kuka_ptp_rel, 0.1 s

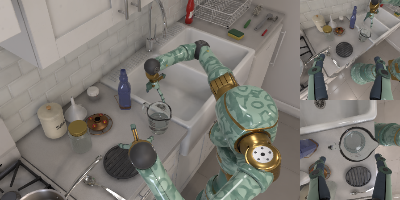R joints -31 87 33 121 -91 99 82, 262 -348 205, -10 -3 -99, -61 79 4, 83, tips 0 -50 96, 0 49 97. L joints 76 35 -37 98 -73 90 -109, 391 50 404, 3 -77 -64, -99 -9 7, 83, tips 0 50 96, 0 -49 97. Torso joints 524. Camera 439 616 1128, -11 -71 -70, -99 15 1

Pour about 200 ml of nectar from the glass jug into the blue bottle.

R: PTP_REL {A1 -0.68, A2 0.89, A3 -1.13, A4 -1.41, A5 -0.32, A6 -1.98, A7 -0.92}
R: GRIP(79.3)
R: SET_thumb({thumb_x 0.0, thumb_y 3.0, thumb_z 0.0})
R: SET_index({index_x 0.0, index_y -2.0, index_z 0.0})
